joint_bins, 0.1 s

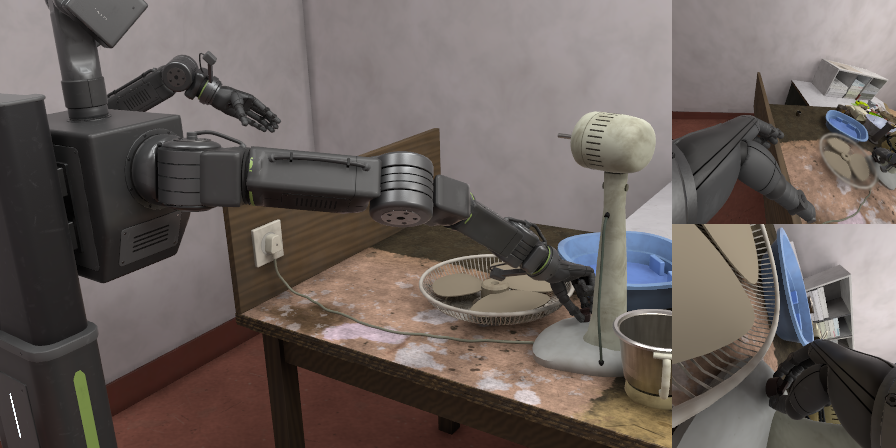R joints 81 54 -122 52 44 -28 50, 604 -600 49, -1 -49 -87, 97 -20 10, 15, tips 11 23 104, 21 52 106, 5 51 104, -8 34 48, -18 34 43. L joints 76 54 -56 115 84 -61 84, 514 86 375, -9 -79 -60, -98 -2 17, 81, tips 13 10 103, 18 -89 104, 3 -89 105, -11 -90 102, -24 -88 86. Torso joints 638. Camera -593 -1039 646, 73 61 -31, 62 -78 -7

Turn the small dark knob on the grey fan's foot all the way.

126 124 131 123 131 118 136 2 128 128 128 128 128 128 128 128 128 128 128 128 128 128 128 128 128 128 128 128 128 128 255 128 128 128 128 128 128 128 128 128 128 128 128 128 128 128 128
